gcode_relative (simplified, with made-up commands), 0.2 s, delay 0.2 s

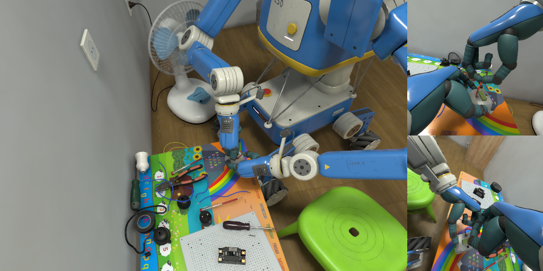R 387 169 304, -19 -2 -98, 66 74 -14, 0, tips 18 40 107, 19 51 109, 6 45 63. L 387 167 263, 3 -82 -57, -100 -4 0, 26, tips 15 -18 124, 15 -73 125, 6 -45 63. Base. Camera 609 566 950, -20 -60 -77, -90 43 -11

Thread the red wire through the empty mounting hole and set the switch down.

T1 G91 G1 X2.2 Y-1.7 Z-3.3 A3.0 B2.4 C0.1 S0.0
T2 G91 G1 X0.0 Y0.0 Z0.0 A0.0 B0.0 C0.0 S10.7
